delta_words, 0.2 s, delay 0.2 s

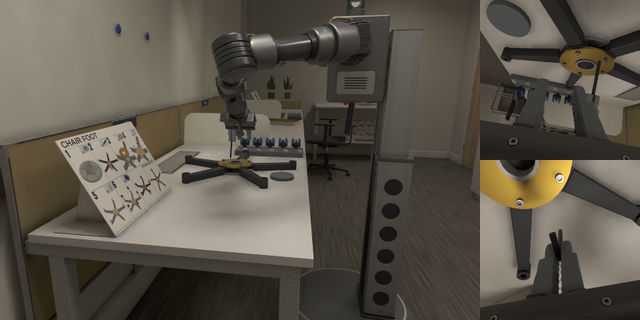R -33 260 1464, -6 96 -26, 89 -7 -45, 5. L 17 227 1328, 16 71 69, -97 1 22, 30. Base. Camera 429, 0 24 97, 100 0 0

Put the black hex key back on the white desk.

R right 23 up 17 near 30 tipnear 7 ccw 39 tipleft 18 close 5 L near 1 tipaway 0 B500500500
